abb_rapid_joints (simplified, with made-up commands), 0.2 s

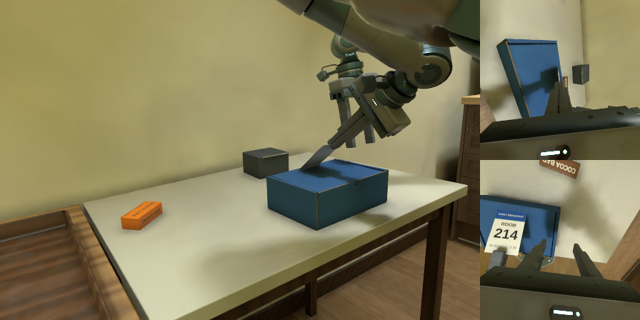R joints 102 36 -105 91 -71 90 49, 605 -224 144, -21 -1 -98, 7 -100 0, 70. L joints 111 -6 -114 119 57 -90 45, 563 -90 165, 76 5 -64, 64 4 77, 0. Torso joints 615. Base. Camera 11 477 322, 85 -47 -24, -50 -86 -6
T_ROB_R: MoveAbsJ [102.5,36.2,-105.1,91.5,-71.2,90.0,48.8], v10, fine, tool0;
T_ROB_R: g_MoveTo 69.5;
T_ROB_L: MoveAbsJ [111.1,-5.9,-114.0,119.3,57.0,-90.2,44.5], v10, fine, tool0;
T_ROB_L: g_MoveTo 0.3;
Set_torso [615.3];
Set_base [0.0,0.0,0.0];

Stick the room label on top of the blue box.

T_ROB_R: MoveAbsJ [100.4,27.6,-104.3,81.7,-70.9,89.9,47.7], v300, fine, tool0;
T_ROB_L: MoveAbsJ [108.8,-7.8,-115.5,120.7,55.3,-92.0,48.1], v150, fine, tool0;
T_ROB_L: g_MoveTo 0.0;
Set_base [0.1,0.0,0.0];
